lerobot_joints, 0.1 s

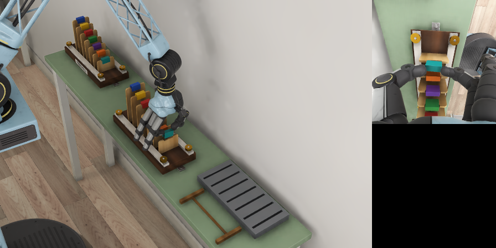R joints -8 40 -36 118 41 35 119, 592 -203 118, 0 0 -100, -100 -7 0, 29, tips 0 -28 158, 30 109 169, 0 24 160, -30 109 169. Torso joints 570. Base. Camera -60 -1420 1284, 40 66 -63, 86 -51 0
{"j1.pos": -8.4, "j2.pos": 39.7, "j3.pos": -36.5, "j4.pos": 118.1, "j5.pos": 41.3, "j6.pos": 35.4, "j7.pos": 119.3, "grip.pos": 19, "thumb_x.pos": 0.0, "thumb_y.pos": -28.2, "thumb_z.pos": 158.4, "index_x.pos": 30.3, "index_y.pos": 109.2, "index_z.pos": 168.9, "middle_x.pos": 0.0, "middle_y.pos": 24.1, "middle_z.pos": 160.1, "ring_x.pos": -30.3, "ring_y.pos": 109.2, "ring_z.pos": 168.8, "t1.pos": 569.9, "forward.pos": 0.0, "left.pos": 0.0, "turn_left.pos": 0.0}

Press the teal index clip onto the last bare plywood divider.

{"j1.pos": -8.2, "j2.pos": 39.9, "j3.pos": -36.3, "j4.pos": 118.0, "j5.pos": 41.5, "j6.pos": 35.3, "j7.pos": 119.2, "grip.pos": 9, "thumb_x.pos": 0.0, "thumb_y.pos": -15.2, "thumb_z.pos": 151.4, "index_x.pos": 30.3, "index_y.pos": 107.1, "index_z.pos": 170.5, "middle_x.pos": 0.0, "middle_y.pos": 5.1, "middle_z.pos": 151.1, "ring_x.pos": -30.3, "ring_y.pos": 107.2, "ring_z.pos": 170.1, "t1.pos": 569.9, "forward.pos": 0.1, "left.pos": 0.0, "turn_left.pos": 0.0}
